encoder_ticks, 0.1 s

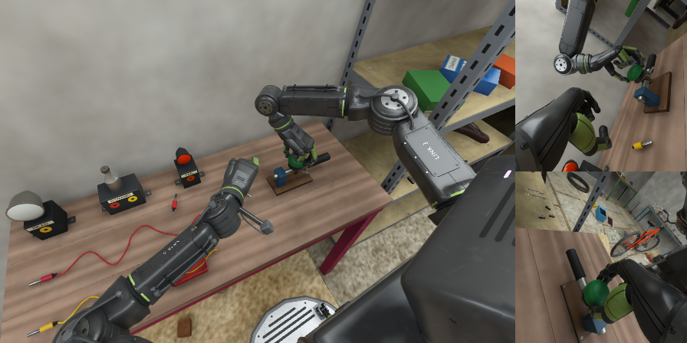R joints 101 16 -114 61 115 -114 -172, 498 -182 112, 0 0 -100, -83 -55 0, 48, tips 15 14 124, 24 77 126, 6 77 125, -10 43 56, -22 42 51. L joints 67 43 -78 121 19 -40 40, 501 4 141, 56 -26 -79, -42 73 -54, 16, tips 17 -26 106, 17 -68 108, 6 -44 74, -10 -40 66, -22 -39 59. Torso joints 358. Base. Camera 108 217 737, 51 -33 -79, -51 -86 2
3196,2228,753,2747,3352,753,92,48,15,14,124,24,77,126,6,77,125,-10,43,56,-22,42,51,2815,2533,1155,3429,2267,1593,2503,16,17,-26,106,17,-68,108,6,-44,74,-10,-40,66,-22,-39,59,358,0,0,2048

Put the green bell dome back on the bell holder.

3195,2228,753,2750,3352,755,95,33,16,34,121,23,67,124,6,67,123,-10,42,56,-22,42,51,2815,2534,1155,3428,2267,1593,2503,16,17,-26,106,17,-68,108,6,-44,75,-10,-40,66,-21,-39,59,358,0,0,2048
